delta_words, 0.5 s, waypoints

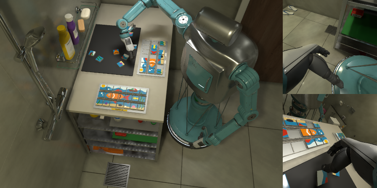R -77 1353 1191, 0 100 0, 36 0 -93, 44, tips 15 17 124, 21 76 126, 4 76 125. L 388 1747 739, 4 75 66, 69 -50 52, 96, tips 15 12 123, 21 -106 124, 4 -106 125. Base. Camera 2219, 0 84 54, 100 0 0

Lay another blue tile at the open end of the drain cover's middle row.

R left 55 away 2 cw 35 open 1t500500500i500499500m500500500 L right 0 B500500500
